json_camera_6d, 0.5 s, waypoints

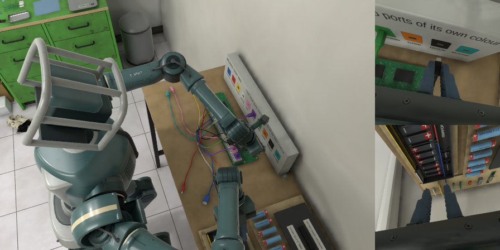R 151 333 928, 19 91 37, 95 -27 18, 23. L 273 81 1177, 54 30 78, 33 78 -53, 12. Base. Camera 1112, 0 -57 -82
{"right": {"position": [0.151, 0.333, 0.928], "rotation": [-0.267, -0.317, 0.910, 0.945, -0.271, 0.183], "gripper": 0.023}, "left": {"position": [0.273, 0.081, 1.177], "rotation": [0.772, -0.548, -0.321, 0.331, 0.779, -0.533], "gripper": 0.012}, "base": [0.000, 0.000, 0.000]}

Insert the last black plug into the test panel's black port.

{"right": {"position": [0.151, 0.332, 0.928], "rotation": [-0.267, -0.309, 0.913, 0.945, -0.272, 0.184], "gripper": 0.023}, "left": {"position": [0.286, 0.075, 1.179], "rotation": [0.784, -0.538, -0.310, 0.323, 0.780, -0.536], "gripper": 0.000}, "base": [0.000, 0.000, 0.000]}
